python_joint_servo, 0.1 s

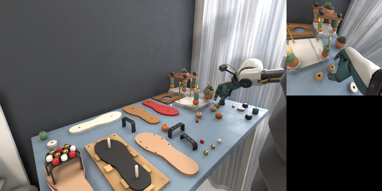R joints -12 38 89 12 -43 69, 404 -497 41, 24 20 -95, 64 -77 0, 33, tips 15 13 124, 15 78 125, 7 43 74, -10 40 66, -21 40 59. Torso joints 439. Base. Camera 133 293 346, 69 -64 -33, -69 -72 -4
arm.servo_j([-0.208, 0.658, 1.551, 0.208, -0.748, 1.205])
arm.gripper.move(0.033)
arm.move_thumb(0.015, 0.013, 0.124)
arm.move_index(0.015, 0.078, 0.125)
arm.move_middle(0.007, 0.043, 0.074)
arm.move_ring(-0.010, 0.040, 0.066)
arm.move_little(-0.021, 0.040, 0.059)
torso.move(0.439)
base.move(0.000, 0.000, 0.000)

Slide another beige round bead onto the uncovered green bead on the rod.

arm.servo_j([-0.186, 0.623, 1.495, 0.191, -0.713, 1.179])
arm.gripper.move(0.027)
arm.move_thumb(0.015, 0.016, 0.124)
arm.move_index(0.015, 0.073, 0.125)
arm.move_middle(0.007, 0.044, 0.073)
